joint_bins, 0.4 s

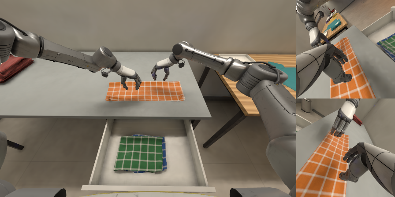R joints 71 42 -62 81 100 -58 -33, 728 -80 887, 0 4 -100, 21 98 4, 45, tips 14 20 134, 25 81 135, 7 81 135, -12 82 131. L joints 98 52 -124 88 -11 31 91, 639 102 887, 0 -2 -100, -10 100 -2, 45, tips 14 -20 134, 25 -81 135, 7 -81 135, -12 -82 131. Torso joints 667. Base. Head 0 49. Camera 135 0 1362, 66 0 -75, 0 -100 0

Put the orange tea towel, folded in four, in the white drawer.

140 84 126 79 125 120 110 109 128 128 128 128 128 128 128 128 128 128 128 128 127 99 130 113 130 129 130 111 128 128 128 128 128 128 128 128 128 128 128 128 128 128 128 128 128 128
